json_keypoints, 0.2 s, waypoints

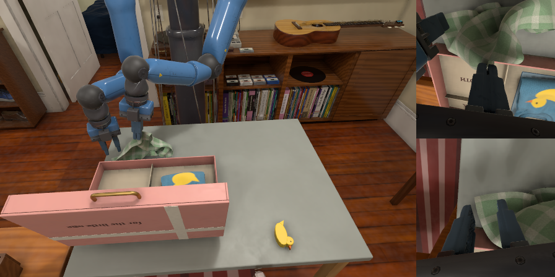R 407 -285 53, -1 0 -100, -34 94 0, 32. L 435 -171 139, 13 -17 -98, 14 98 -15, 1. Base. Camera 1044 35 662, -74 4 -68, 7 100 -2
{"right": {"points": [407.2, -284.9, 173.2, 415.2, -309.7, 53.3, 397.9, -261.0, 53.2]}, "left": {"points": [418.7, -150.1, 255.9, 436.2, -160.5, 137.2, 433.2, -181.2, 140.4]}, "base": [0.0, 0.0, 0.000]}

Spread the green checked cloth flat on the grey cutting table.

{"right": {"points": [413.1, -282.6, 163.9, 420.1, -307.7, 43.9, 404.6, -258.3, 43.9]}, "left": {"points": [418.7, -150.0, 255.9, 436.1, -161.0, 137.3, 433.3, -180.6, 140.4]}, "base": [-0.1, 0.0, 0.000]}
